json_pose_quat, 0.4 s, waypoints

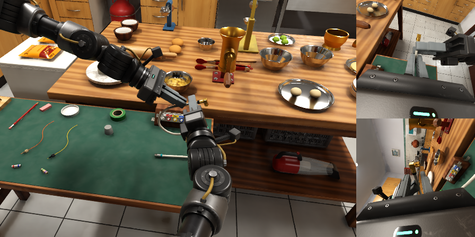R 584 166 240, 53 84 5, 30 -13 -94, 26. L 561 193 240, 61 -59 -53, -70 -72 -1, 6. Camera 193 -265 683, 47 60 -65, 80 -60 2
{"right": {"position": [0.584, 0.166, 0.240], "rotation": [0.653, -0.684, 0.079, -0.315], "gripper": 0.026}, "left": {"position": [0.561, 0.193, 0.240], "rotation": [0.178, 0.809, -0.332, 0.451], "gripper": 0.006}}

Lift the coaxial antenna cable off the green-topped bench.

{"right": {"position": [0.585, 0.167, 0.240], "gripper": 0.000}, "left": {"gripper": 0.000}}
